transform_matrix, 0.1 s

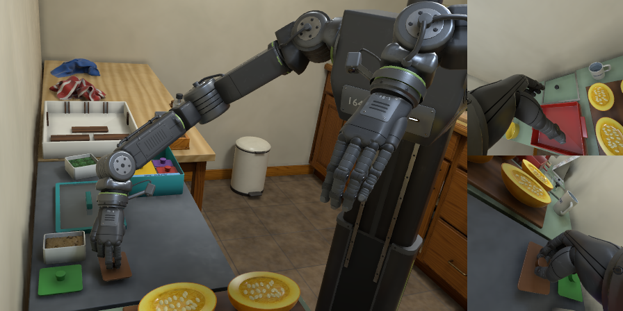R 524 -355 895, 0 1 -100, 72 69 0, 12, tips 12 23 104, 21 47 106, 5 48 105, -8 35 48, -18 34 43. L 529 100 1275, 0 0 -100, -100 0 0, 81, tips 13 10 103, 18 -89 104, 3 -90 105, -11 -90 102, -24 -88 86. Base. Camera 1021 268 1511, -75 -53 -40, -61 78 12
right matrix: -0.689 0.725 -0.004 0.524 0.725 0.689 0.005 -0.355 0.006 0.001 -1.000 0.895; gripper: 0.012; thumb: 0.012 0.023 0.104; index: 0.021 0.047 0.106; middle: 0.005 0.048 0.105; ring: -0.008 0.035 0.048; little: -0.018 0.034 0.043
left matrix: 0.000 -1.000 -0.003 0.529 -1.000 0.000 0.001 0.100 -0.001 0.003 -1.000 1.275; gripper: 0.081; thumb: 0.013 0.010 0.103; index: 0.018 -0.089 0.104; middle: 0.003 -0.090 0.105; ring: -0.011 -0.090 0.102; little: -0.024 -0.088 0.086
base: 0.000 0.000 0.000

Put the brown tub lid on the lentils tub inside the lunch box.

right matrix: -0.590 0.807 -0.003 0.528 0.807 0.590 0.001 -0.367 0.003 -0.002 -1.000 0.939; gripper: 0.000; thumb: 0.014 0.033 0.102; index: 0.019 0.040 0.104; middle: 0.005 0.045 0.103; little: -0.018 0.035 0.043
left matrix: 0.000 -1.000 -0.002 0.529 -1.000 0.000 0.002 0.100 -0.002 0.002 -1.000 1.276
